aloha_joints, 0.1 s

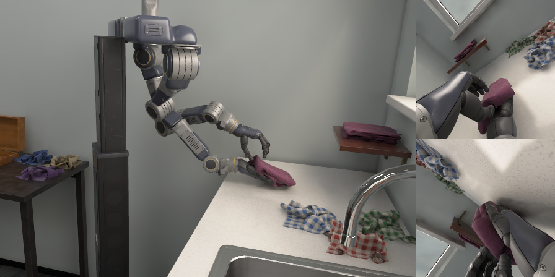R joints 93 -50 -36 82 129 -46 9, 446 -250 1020, 69 -39 61, 53 -30 -79, 29, tips 55 104 74, 27 144 97, 4 153 102, -18 145 98, -40 123 85. L joints -40 21 -29 88 -27 -62 44, 400 -212 1029, 30 -18 -94, -81 47 -35, 35, tips 15 -22 124, 21 -72 125, 4 -72 125, -12 -72 122, -27 -74 109. Torso joints 747. Base. Camera -320 -1361 1442, 39 88 -25, 92 -39 5
[-0.691, 0.371, -0.506, 1.528, -0.475, -1.074, 0.772, 0.36, 0.015, -0.022, 0.124, 0.021, -0.072, 0.125, 0.004, -0.072, 0.125, -0.012, -0.072, 0.122, -0.027, -0.074, 0.109, 1.628, -0.864, -0.624, 1.429, 2.243, -0.801, 0.156, 0.31, 0.055, 0.104, 0.074, 0.027, 0.144, 0.097, 0.004, 0.153, 0.102, -0.018, 0.145, 0.098, -0.040, 0.123, 0.085, 0.747, 0.000, 0.000, 0.000]

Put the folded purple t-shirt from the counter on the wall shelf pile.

[-0.693, 0.374, -0.506, 1.526, -0.474, -1.075, 0.773, 0.36, 0.015, -0.022, 0.124, 0.021, -0.072, 0.125, 0.004, -0.072, 0.125, -0.012, -0.072, 0.122, -0.028, -0.074, 0.109, 1.628, -0.865, -0.624, 1.429, 2.243, -0.801, 0.157, 0.31, 0.056, 0.104, 0.074, 0.027, 0.143, 0.097, 0.004, 0.153, 0.102, -0.018, 0.145, 0.098, -0.040, 0.122, 0.085, 0.747, 0.000, 0.000, 0.001]
